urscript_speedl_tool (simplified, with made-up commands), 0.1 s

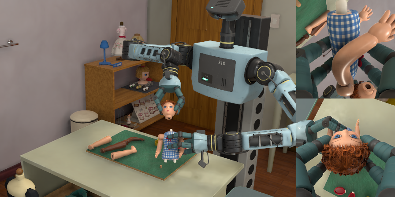R 89 495 1316, -4 78 -63, -98 9 17, 39, tips 19 -26 129, 19 29 130, -19 30 131, -19 -28 131. L 102 609 1261, -96 16 22, -27 -67 -69, 29, tips 19 22 130, 19 -22 131, -19 -20 130, -19 26 130. Base. Camera 733, 1 32 95, 100 -2 0

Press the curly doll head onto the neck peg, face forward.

right: speedl(in_tool([-0.011, -0.006, 0.020, 0.00, 0.00, 0.00]), a=5)
right: rq_move(201)
right: set_thumb([0.000, 0.000, 0.000])
right: set_index([0.000, 0.000, 0.000])
right: set_middle([0.000, 0.000, 0.000])
right: set_ring([0.000, 0.000, 0.000])
left: speedl(in_tool([0.000, 0.000, 0.000, 0.00, 0.00, 0.00]), a=5)
left: rq_move(224)
left: set_thumb([0.000, 0.000, 0.000])
left: set_index([0.000, 0.000, 0.000])
left: set_middle([0.000, 0.000, 0.000])
left: set_ring([0.000, 0.000, 0.000])
set_base([0.000, 0.000, 0.00])
